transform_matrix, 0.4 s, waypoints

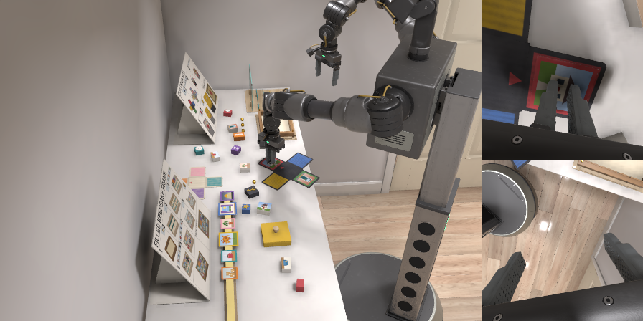R 440 -261 311, 0 0 -100, 88 -48 0, 95. L 562 12 18, 0 0 -100, 98 -18 0, 13. Base. Camera -187 1570 1321, 40 -69 -60, -87 -48 -2
right matrix: 0.477 0.879 -0.001 0.440 0.879 -0.477 0.003 -0.261 0.003 -0.003 -1.000 0.311; gripper: 0.095
left matrix: 0.184 0.983 0.002 0.562 0.983 -0.184 0.002 0.012 0.003 0.001 -1.000 0.018; gripper: 0.013
base: 0.000 0.000 0.000

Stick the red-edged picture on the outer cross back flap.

right matrix: 0.470 0.882 0.001 0.440 0.882 -0.470 0.001 -0.261 0.001 0.000 -1.000 0.312
left matrix: 0.180 0.984 -0.002 0.564 0.984 -0.180 0.002 0.021 0.002 -0.002 -1.000 0.012
